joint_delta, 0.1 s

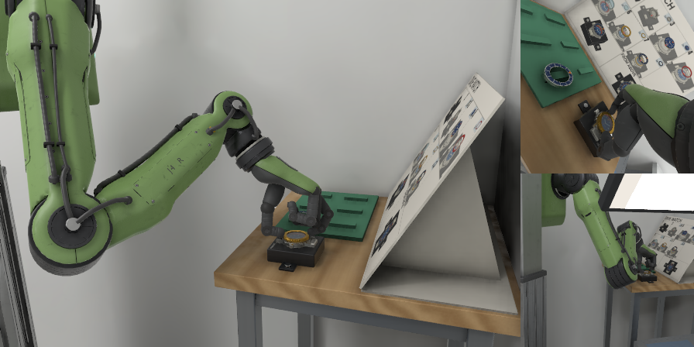R joints -10 33 135 -98 32, 376 -332 29, -10 -24 -97, 91 -41 0, 22, tips 15 21 106, 17 72 107, 6 44 70, -10 41 62. Torso joints 715. Base. Camera 58 -939 331, 38 89 -27, 92 -40 -3

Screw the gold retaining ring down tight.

R511498493467613485t502506498i501494499m500500497r500501498 B500500500
